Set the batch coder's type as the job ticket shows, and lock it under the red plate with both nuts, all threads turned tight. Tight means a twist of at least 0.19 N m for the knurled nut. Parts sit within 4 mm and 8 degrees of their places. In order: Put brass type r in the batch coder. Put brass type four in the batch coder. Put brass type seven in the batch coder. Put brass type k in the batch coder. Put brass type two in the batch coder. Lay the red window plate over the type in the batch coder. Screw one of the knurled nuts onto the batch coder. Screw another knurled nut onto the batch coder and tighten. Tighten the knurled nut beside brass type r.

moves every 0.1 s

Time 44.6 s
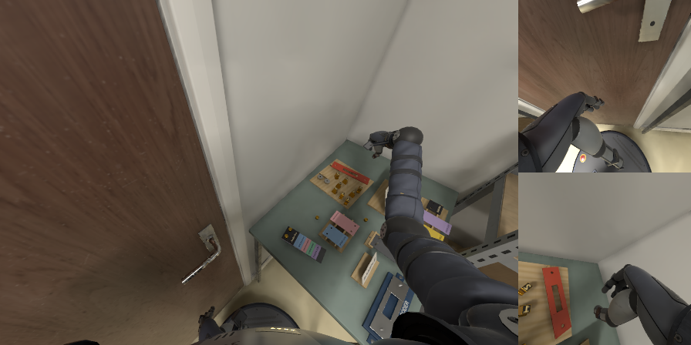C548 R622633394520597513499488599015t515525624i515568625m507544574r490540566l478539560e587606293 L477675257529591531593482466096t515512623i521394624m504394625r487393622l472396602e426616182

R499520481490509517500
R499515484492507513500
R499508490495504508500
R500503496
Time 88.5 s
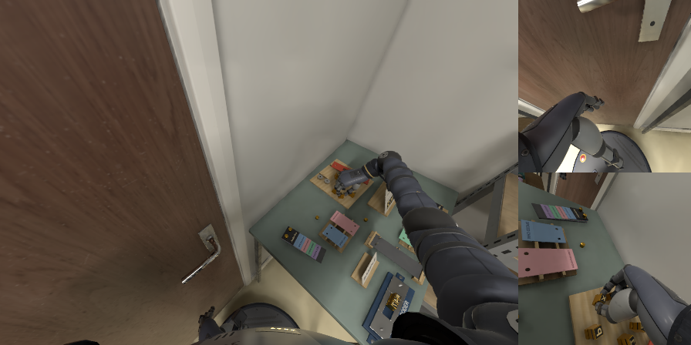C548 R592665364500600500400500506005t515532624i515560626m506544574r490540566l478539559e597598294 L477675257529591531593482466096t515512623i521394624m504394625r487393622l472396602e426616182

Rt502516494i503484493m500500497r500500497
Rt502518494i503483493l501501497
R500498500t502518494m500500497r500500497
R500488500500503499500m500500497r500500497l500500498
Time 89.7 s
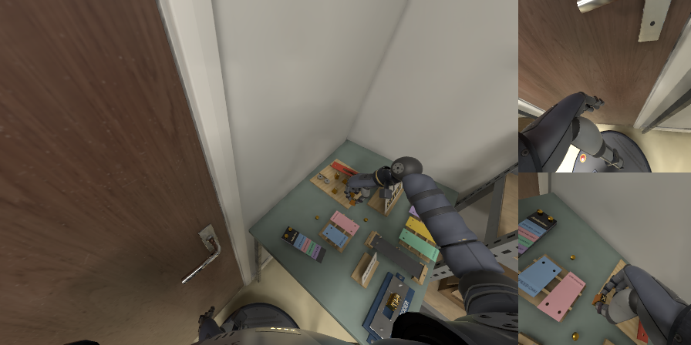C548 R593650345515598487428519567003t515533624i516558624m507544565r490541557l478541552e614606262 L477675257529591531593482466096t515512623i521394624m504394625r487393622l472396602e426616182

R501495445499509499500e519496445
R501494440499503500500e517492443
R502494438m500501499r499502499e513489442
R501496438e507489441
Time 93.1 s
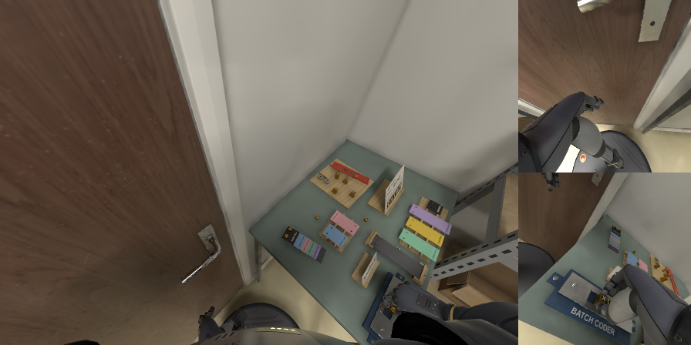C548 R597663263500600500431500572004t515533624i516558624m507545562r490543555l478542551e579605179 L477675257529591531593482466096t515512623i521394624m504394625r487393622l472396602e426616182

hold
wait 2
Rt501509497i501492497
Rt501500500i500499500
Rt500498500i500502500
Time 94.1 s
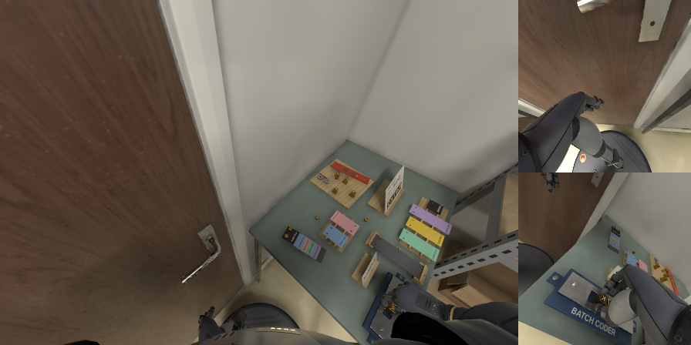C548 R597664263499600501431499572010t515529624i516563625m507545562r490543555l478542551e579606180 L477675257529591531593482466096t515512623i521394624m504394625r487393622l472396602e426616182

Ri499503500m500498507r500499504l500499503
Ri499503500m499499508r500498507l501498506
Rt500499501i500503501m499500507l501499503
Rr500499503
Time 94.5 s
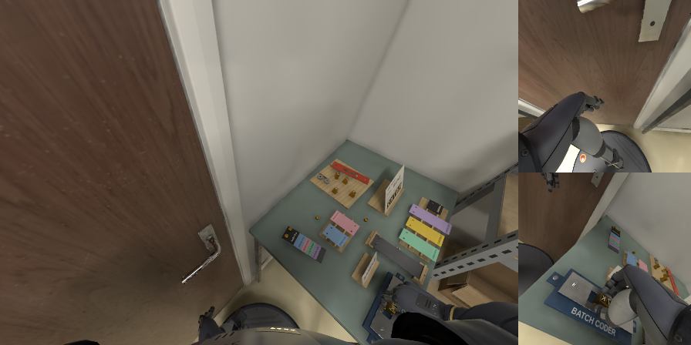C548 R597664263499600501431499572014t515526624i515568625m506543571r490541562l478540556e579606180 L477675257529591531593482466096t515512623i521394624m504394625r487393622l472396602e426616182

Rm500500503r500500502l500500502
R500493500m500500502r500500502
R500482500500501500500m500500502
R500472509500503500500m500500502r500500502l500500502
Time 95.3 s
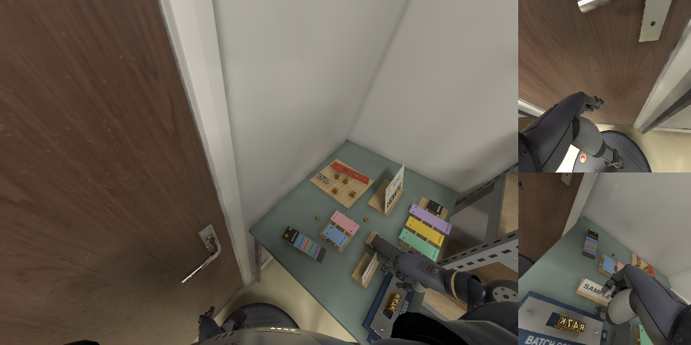C548 R597648282499600501442499581014t515526625i515568626m506543574r490540566l479540559e587610188 L477675257529591531593482466096t515512623i521394624m504394625r487393622l472396602e426616182

R499497564500511500500e522524551
R499499563500511500500e518522553
R499500562500511500500e514520555
R499501562500511500500e509517556
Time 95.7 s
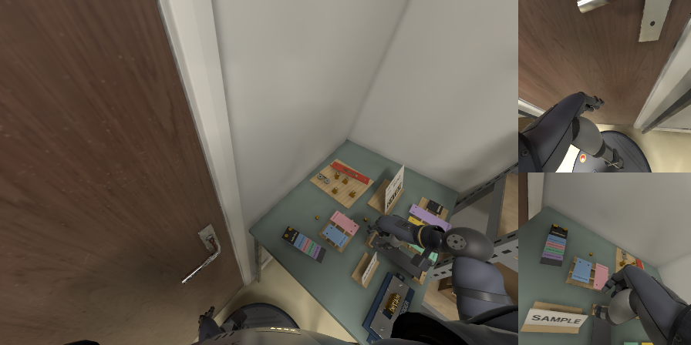C548 R596647310499600500456499590014t515526625i515568626m506543574r490540566l479539560e596619212 L477675257529591531593482466096t515512623i521394624m504394625r487393622l472396602e426616182

R498503563501511500500e504514557
R498506563501511499500e499511556
R499508563500510499500e495508556
R499509562500510500500
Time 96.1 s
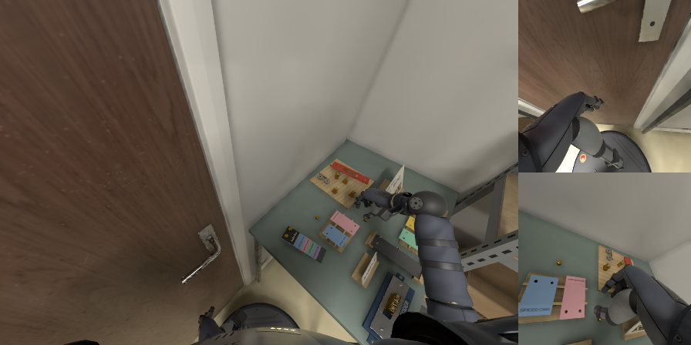C548 R596650338500600500471500596014t515526625i515568626m506543574r490540566l479539560e597624237 L477675257529591531593482466096t515512623i521394624m504394625r487393622l472396602e426616182

R498510562501511500500
R498510562501511500500
R498510562500510500500
R497510561500510499500
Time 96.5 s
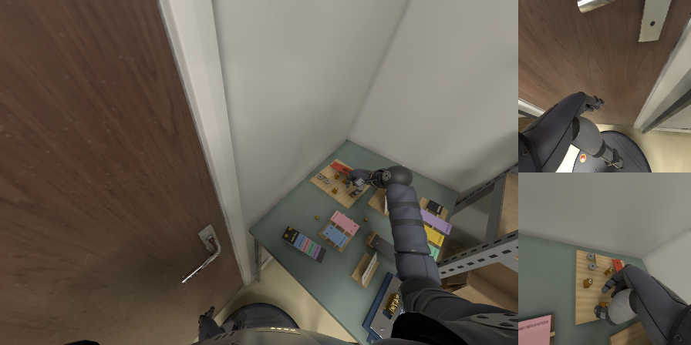C548 R596653362499600500485500599014t515526625i515568626m506543574r490540566l479539560e592623262 L477675257529591531593482466096t515512623i521394624m504394625r487393622l472396602e426616182

R497509559501510499500
R497509553501509500500
R497508544501507500500
R497506533501505500500
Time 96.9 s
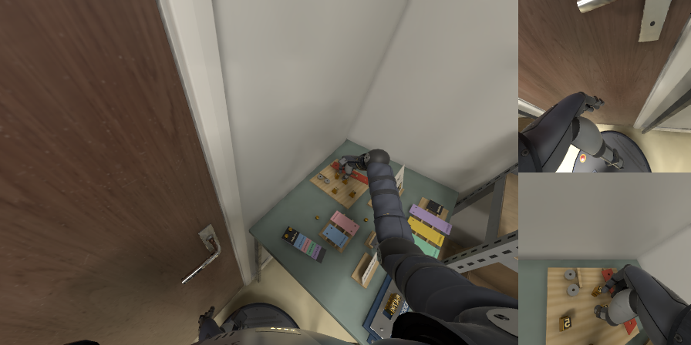C548 R595656387500600500499500600014t515526625i515568626m506543574r490540566l479539560e585615283 L477675257529591531593482466096t515512623i521394624m504394625r487393622l472396602e426616182

R498505523500504500500
R498504513
R498502505501501499500
hold
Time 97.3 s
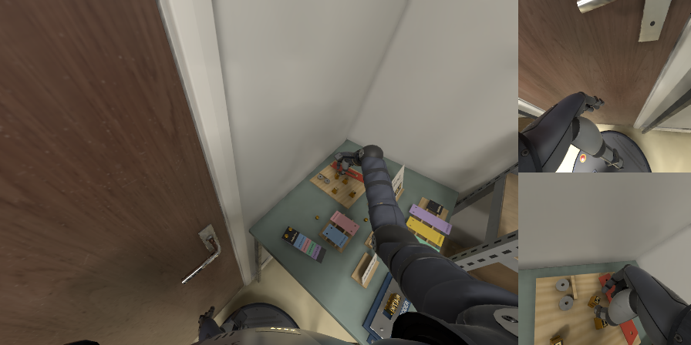C548 R595657392500600500503500600014t515526625i515568626m506543574r490540566l479539560e583611289 L477675257529591531593482466096t515512623i521394624m504394625r487393622l472396602e426616182

R500501499500500500500
hold
hold
hold
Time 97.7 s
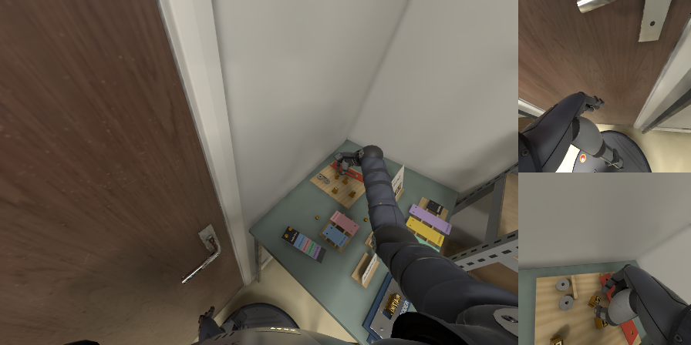C548 R595658392500600500503500600014t515526625i515568626m506543574r490540566l479539560e583611289 L477675257529591531593482466096t515512623i521394624m504394625r487393622l472396602e426616182

R501506501
R501511503
R500514503500499500500
R500514501
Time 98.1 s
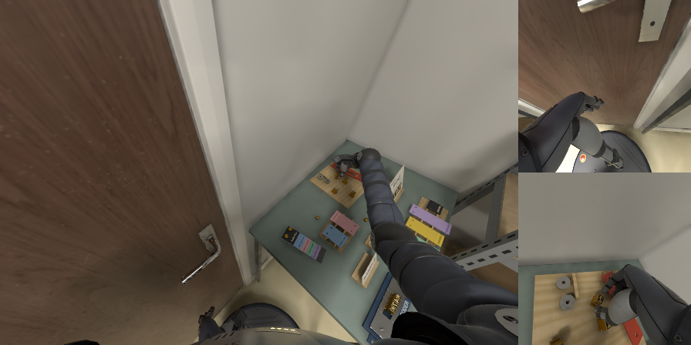C548 R595663393500600500502500600014t515526625i515568626m506543574r490540566l479539560e582610291 L477675257529591531593482466096t515512623i521394624m504394625r487393622l472396602e426616182

R500510500
R500505500
R500502500
hold
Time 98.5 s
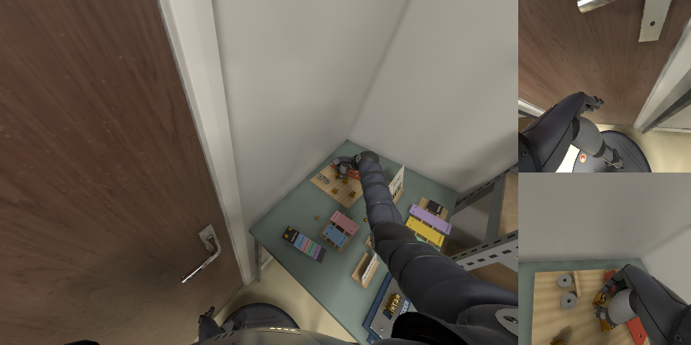C548 R595665393500600500502500600014t515526625i515568626m506543574r490540566l479539560e582610291 L477675257529591531593482466096t515512623i521394624m504394625r487393622l472396602e426616182

hold
Rt500506500i500495500
Ri500494500
Rt500506500i500494500
Ri500495500
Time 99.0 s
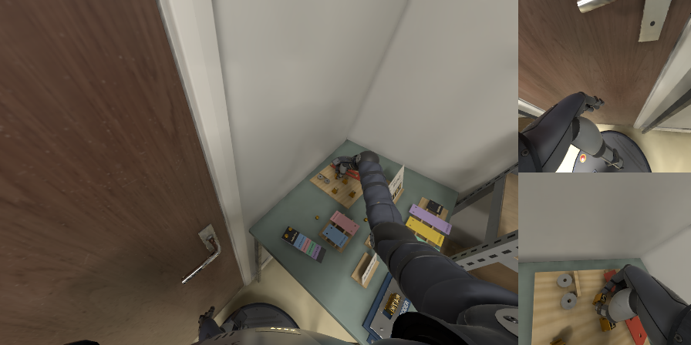C548 R595665393500600500502500600006t515532625i515562626m506543574r490540566l479539560e582610291 L477675257529591531593482466096t515512623i521394624m504394625r487393622l472396602e426616182

Rt501506498i501493498m500500499r500500499l500500499
Rt501514496i502487496m500500497r500500497l500500498
R500498500t502520493i503481493l501500497
R500488500501499500500t502520493i503482493m500500497r500500497
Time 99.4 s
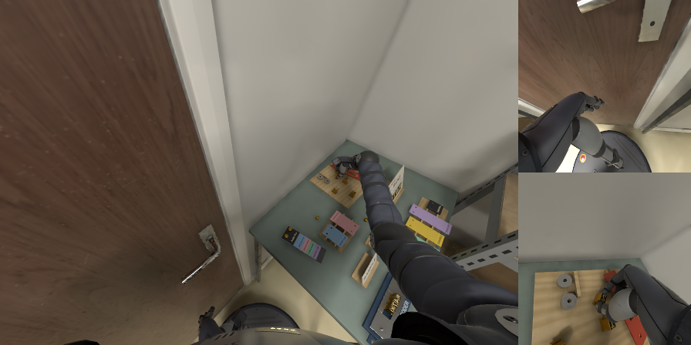C548 R595664393500600500502500600002t515534624i516560625m506543572r490540564l479539557e582610291 L477675257529591531593482466096t515512623i521394624m504394625r487393622l472396602e426616182

R500477498501496500500t502520493i503481493m500500497r500500497l501501497
R500470486503489500500t502519493i503482493m500500497
R500469471505482500500t502518494m500500497r500500497l500500498e517516471
R500480454505478501500t502517494i503484494m500500497r500500497l500500498e520520457
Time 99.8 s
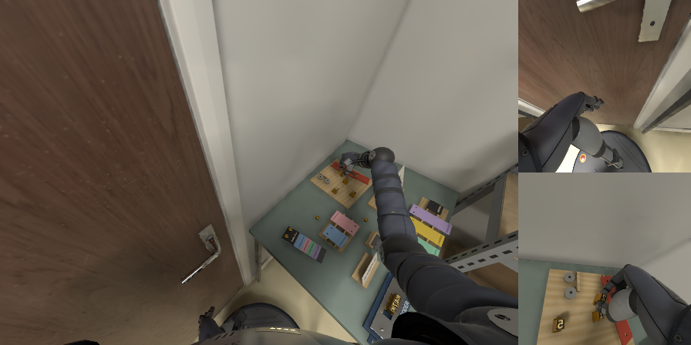C548 R595652384500600506482494598002t515534624i516560625m506544568r490540561l479540555e587614283 L477675257529591531592482466096t515512623i521394624m504394625r487393622l472396602e426616182

R501491441506476502500t502516494m500500497l500500498
R501497436506475503500t502515495i503485495m500500497r500501497l500501498
R500498436505474504500m500500497l500501498
R500499437505474504500m500500497e518505450
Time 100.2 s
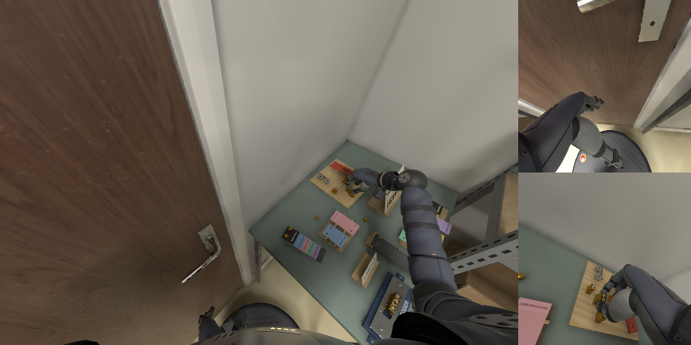C548 R595650357492599513448485584002t515534624i517560626m506544565r490540557l478541552e597621260 L477675257529591531593482466096t515512623i521394624m504394625r487393622l472396602e426616182

R500499437505476504500i501485495m500501498r500501499l500501499e513503452
R500498437503483503500t502514496i501486495l500501499e508502449
R500498437501491502500m500501499r500501499
R500498436500496502500t502513496i502487495r500501499
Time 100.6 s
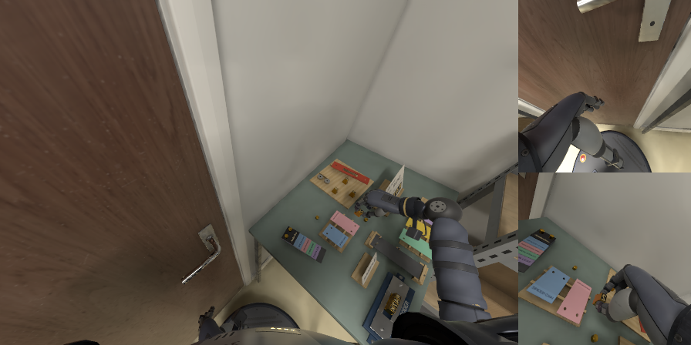C548 R595649330486598516432479570003t515534624i516560626m507545563r490541556l478542551e600622237 L477675257529591531593482466096t515512623i521394624m504394625r487393622l472396602e426616182

R499498436t502512496i502488496r500502499
R499498437i502489496
R499498437499500500500t501512496e482493444
R500499437t501513496i502488496e478490446
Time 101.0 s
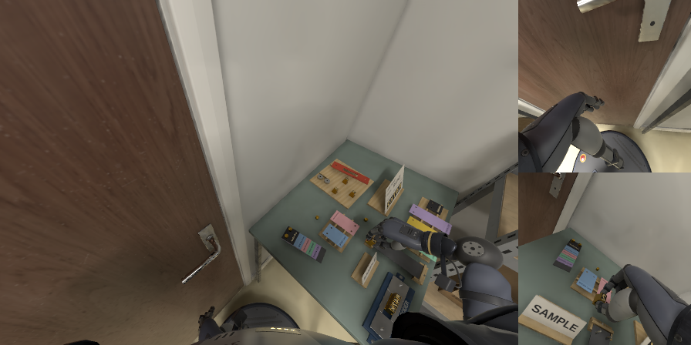C548 R594648306486598516431479569003t515534624i516560625m507545563r490543556l478542551e595620211 L477675257529591531593482466096t515512623i521394624m504394625r487393622l472396602e426616182

R500499437t501514495i502486495e475486447
R500498437t502516495i503484495e473482449
R500499437i503484494e470479452
R500505441
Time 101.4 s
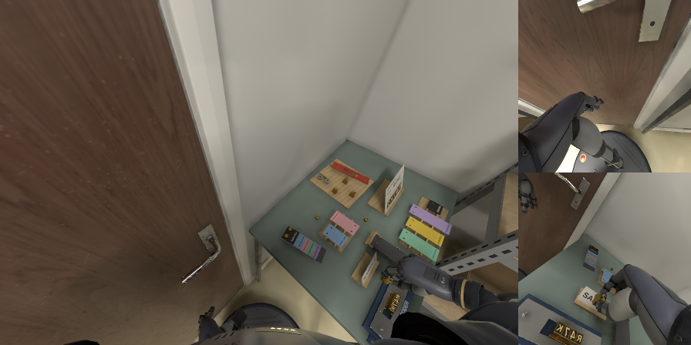C548 R594648275486598516431479570003t515535624i517560626m507545563r490543556l478542551e583613189 L477675257529591531593482466096t515512623i521394624m504394625r487393622l472396602e426616182

R499512446t502515495i501485494
R499518459t502514495i501486495
R500522473
R501522486
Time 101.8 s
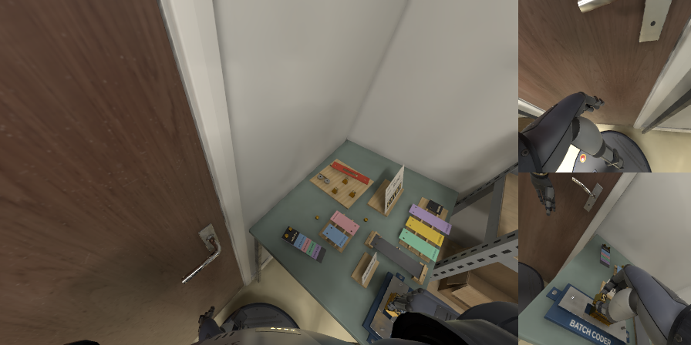C548 R594654260486598516431479570003t515534624i516560625m507545563r490543556l478542551e571606178 L477675257529591531593482466096t515512623i521394624m504394625r487393622l472396602e426616182

R501518496t502515495
R500509500t502516495i502484495
Ri503484494
R500500500
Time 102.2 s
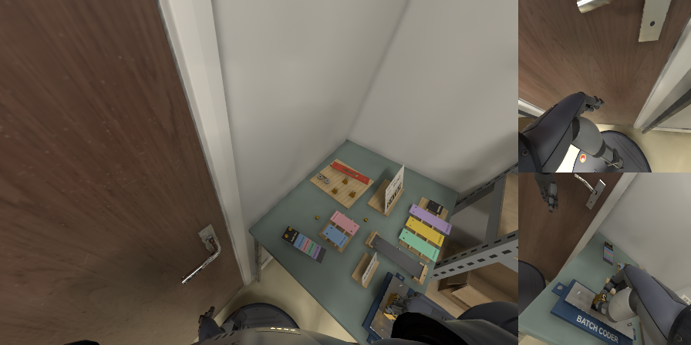C548 R594659259485598515431479570003t515534624i516560626m507545563r490543556l478542551e570607178 L477675257529591531593482466096t515512623i521394624m504394625r487393622l472396602e426616182

R500500500t502515495i503485494
Rt502514495i502487495
hold
Rt502515495i502486495
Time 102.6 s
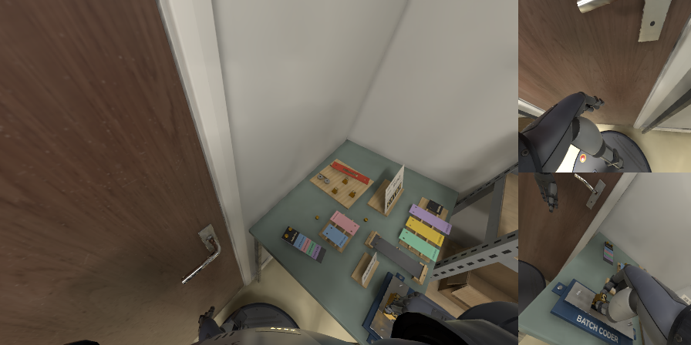C548 R594659259485598515431479570003t515534624i516560625m507545563r490543556l478542551e570607178 L477675257529591531593482466096t515512623i521394624m504394625r487393622l472396602e426616182

Rt502517494i502483494
Rt503519494i503481493
hold
Ri503482493
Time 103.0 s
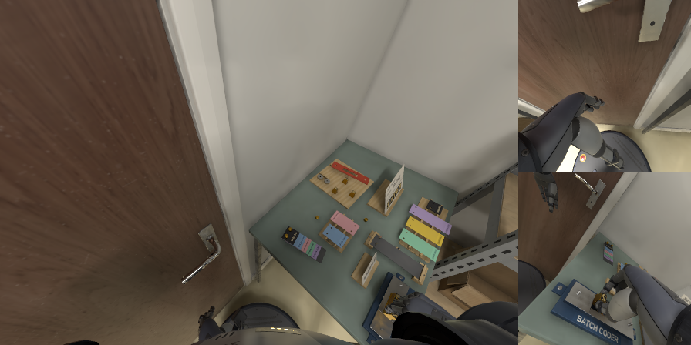C548 R594659259485598515431479570003t515535624i516560625m507545563r490543556l478542551e570607178 L477675257529591531593482466096t515512623i521394624m504394625r487393622l472396602e426616182

R502502501500500501500t502517494i502483494
R504504501501500502500t502515495i502485495
R503505501t502514495i503486495
R502503500t501512496i502487496
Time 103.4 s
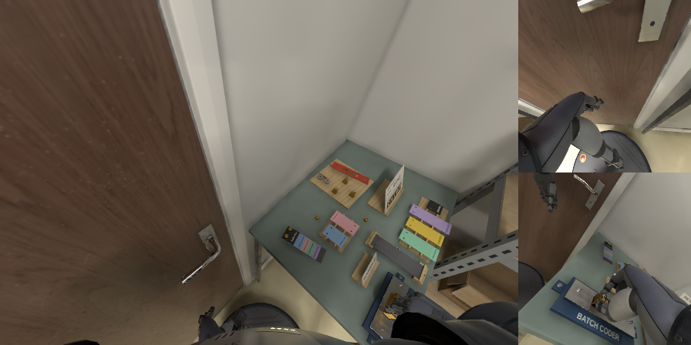C548 R595661259484597516432477569003t515535624i516560626m507545563r490543556l478542551e571608179 L477675257529591531593482466096t515512623i521394624m504394625r487393622l472396602e426616182

R502502499499501499500t501511496i502488496
R501501498498501498500t501511497
R498501500494500494500
R497502503491500491500t502512496
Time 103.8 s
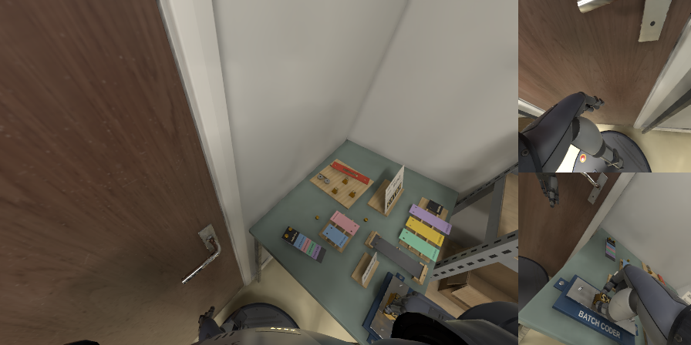C548 R595662259490599510431486571003t515534624i516560626m507545563r490543556l478542551e572607179 L477675257529591531593482466096t515512623i521394624m504394625r487393622l472396602e426616182

R497502504492500492500i502487496
R498503502494500494500
R498503501496500496500
R499503501498500498500
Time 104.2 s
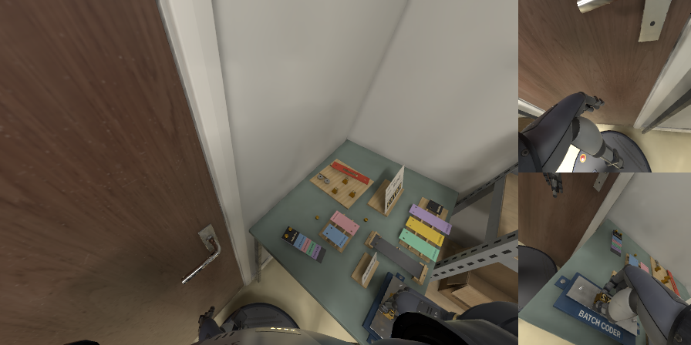C548 R594663259498600502430497572003t516535624i516560626m507545563r490543556l478542551e572607179 L477675257529591531593482466096t515512623i521394624m504394625r487393622l472396602e426616182

R500502501
R500501500
hold
hold
Rt501506498i501493498
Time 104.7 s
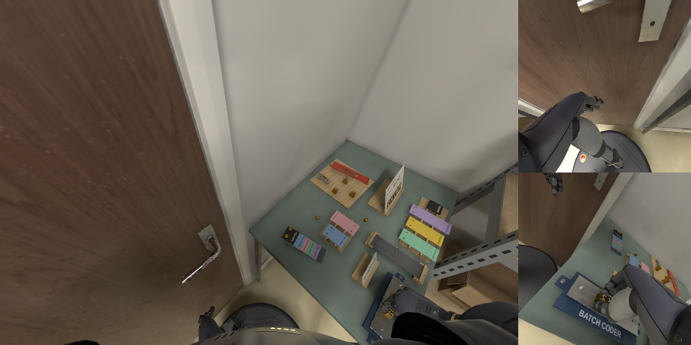C548 R594664260498600501430498572003t516534624i516560626m507545563r490543556l478542551e573607179 L477675257529591531593482466096t515512623i521394624m504394625r487393622l472396602e426616182

Rt499500500i500499500
Rt500499500i500502500
Rt500498500i500503500
Rt500497500i499504500
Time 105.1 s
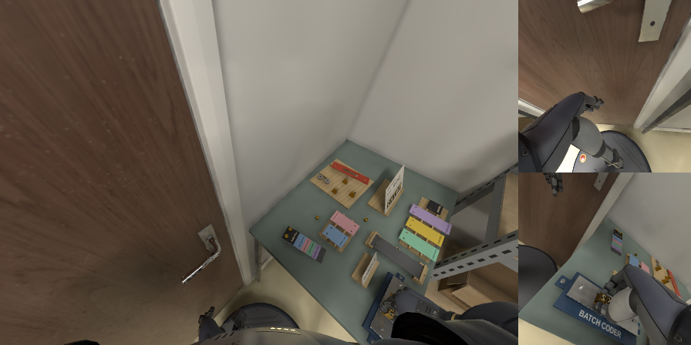C548 R594664260498600501430498572006t515532624i516562626m507545563r490543556l478542551e573607179 L477675257529591531593482466096t515512623i521394624m504394625r487393622l472396602e426616182

Rt500492500i499507500m500500502r500499502l500499501
Rm500497504r500497503l501497503
Rm500500506r500498506l500499504
Rm500498506r500499504l501499503
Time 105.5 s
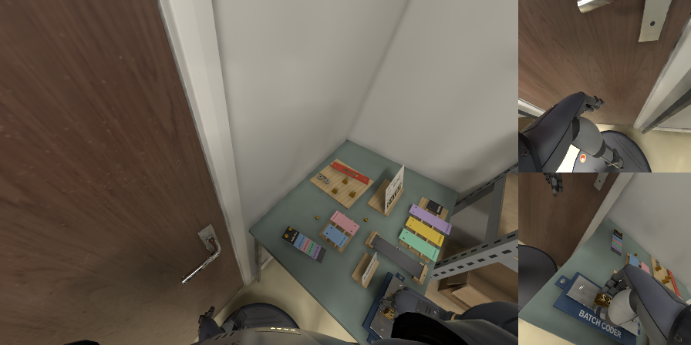C548 R594664260498600501430498572015t515526624i515569626m507543565r490541558l478540553e573607179 L477675257529591531593482466096t515512623i521394624m504394625r487393622l472396602e426616182

Rm500500505r500500503l500501504
Rm500500502r500500502l501499504
Rm500500502l500499504
Rm500500502r500500502
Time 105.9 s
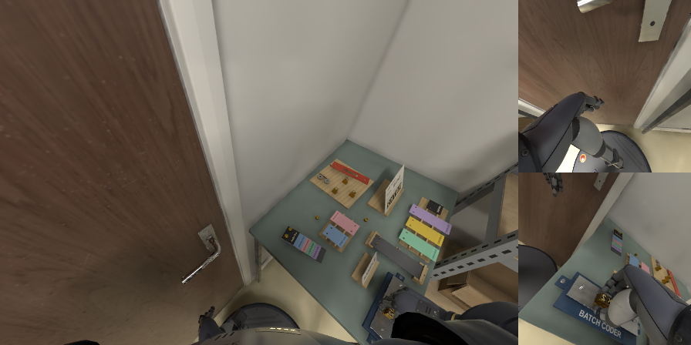C548 R594664260498600501430498572017t515524624i515570626m507543571r490541563l478539559e573607179 L477675257529591531593482466096t515512623i521394624m504394625r487393622l472396602e426616182

Rr500500502
R500495500m500500502
R500486500r500500502
R500481500m500501502
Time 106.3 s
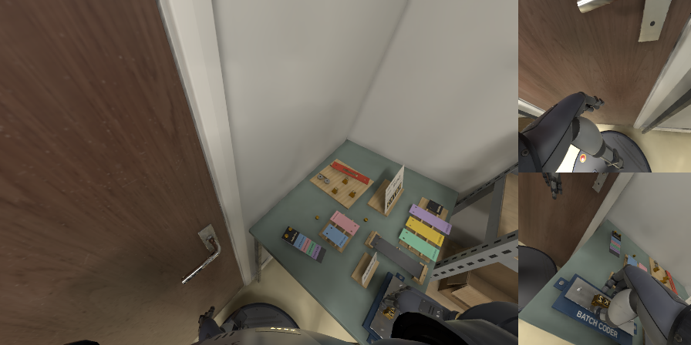C548 R595660260498600501430498572017t515524624i515570626m507542573r490540565l478539559e573606179 L477675257529591531593482466096t515512623i521394624m504394625r487393622l472396602e426616182

R500481500e502497498
R500487500
R500494500
hold
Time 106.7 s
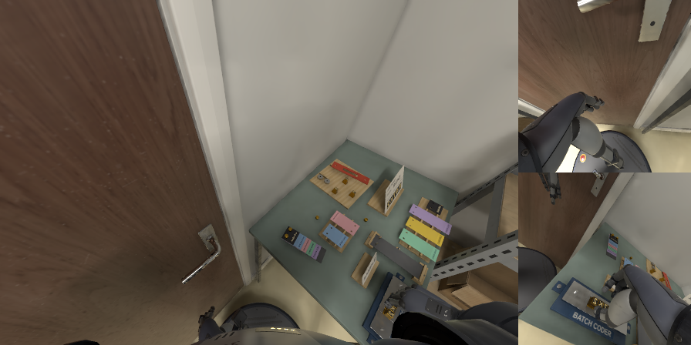C548 R595655260498600501430498572017t515524624i515570626m507543574r490540566l478539559e574605178 L477675257529591531593482466096t515512623i521394624m504394625r487393622l472396602e426616182

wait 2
Rt500499500i500502500
Rt500491501i500510501
Rt500478502i500523501
Rt500469499i500528499
Rt500474498i500526496
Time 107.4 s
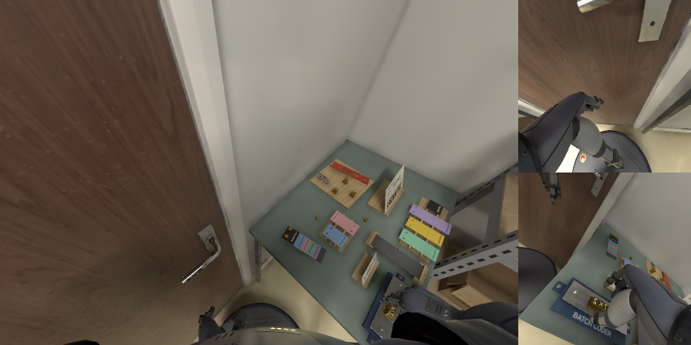C548 R594655260498600501430498572047t515505626i515590627m507544574r490540566l478539559e574605178 L477675257529591531593482466096t515512623i521394624m504394625r487393622l472396602e426616182

Rt500482497
hold
hold
hold
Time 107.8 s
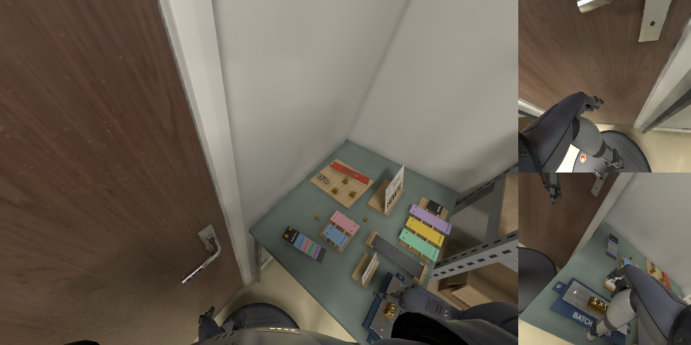C548 R594655260498600501430498572071t515488623i515606623m507544574r490540566l478539559e574605178 L477675257529591531593482466096t515512623i521394624m504394625r487393622l472396602e426616182

hold
hold
R504499505500506500500t500508501i500492502
R509498511500513500500t500516501i500482499
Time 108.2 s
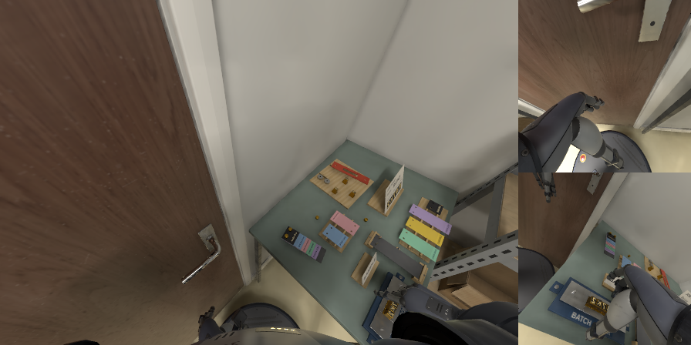C548 R596655261498600502435498576066t515492624i515602624m507544574r490540566l478539559e573606178 L477675257529591531593482466096t515512623i521394624m504394625r487393622l472396602e426616182

R514496517499520499500t500516499i500482496
R517494521499526499500t500513494i500485490
R519494525500530500500t500512486i500495492
R521494526500532500500t500507490i500496492e487522520
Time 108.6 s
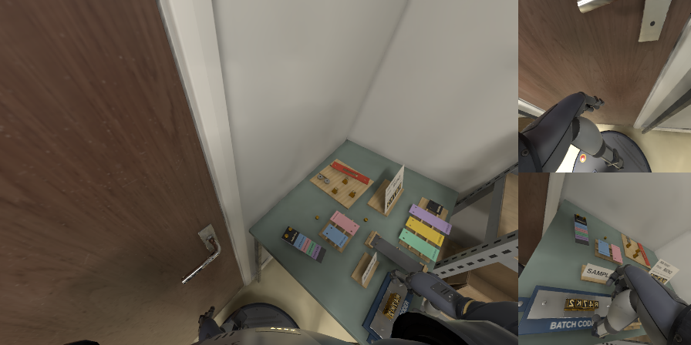C548 R604653271499600501470499596037t515511615i515583615m507544574r490540566l478539559e571611183 L477675257529591531593482466096t515512623i521394624m504394625r487393622l472396602e426616182

R522494526500533499500t500503494i501497494e493518518
R522494526500533499500t500501498i501497498e506508511
R522497527500533500500t500505497i501495499m500500498r500500499l501501499e515503509
R522499527500533500500t500502499i500499500m499500500r499500500l501500500e518505513
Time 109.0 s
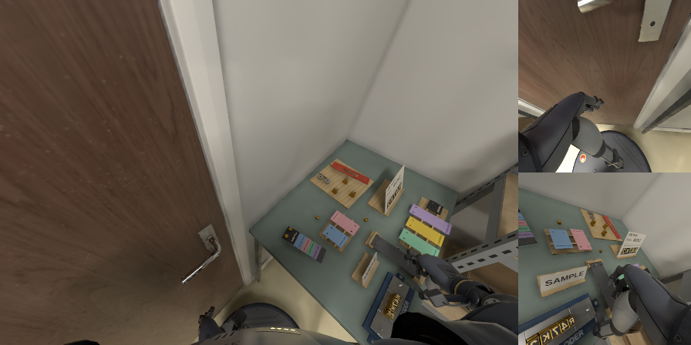C548 R612651281499600501514499599033t515513611i516579612m507544574r490540566l478539559e573616189 L477675257529591531592482466096t515512623i521394624m504394625r487393622l472396602e426616182

R522501527500533500500t500504500i500496499m500500498r500500499l501500499e517508518
R521503527500532500500t500505500i500495499m500500497r500500497l500500497e518510523
R520503526499531499500t500498498i500502499m500500501r500500501l500500501e512515531
R520503524499530499500e501521540
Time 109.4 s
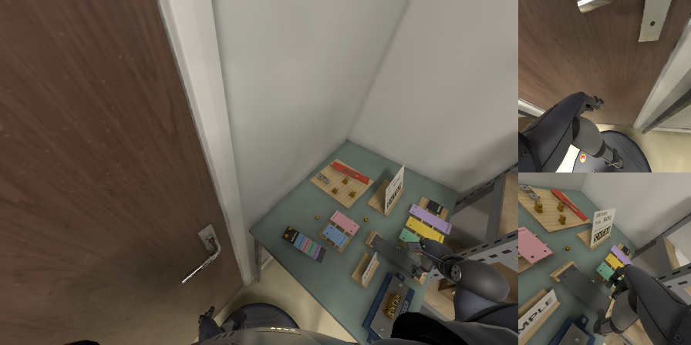C548 R623652294500600500563500577028t515517610i516577610m506543572r490540564l479539558e579621200 L477675257529591531593482466096t515512623i521394624m504394625r487393622l472396602e426616182

R517502521500526500500r500500502l500500502e498518538
R513502516500521500500r500500501e500513531
R510501511500515500500e500509523
R506501508500510500500
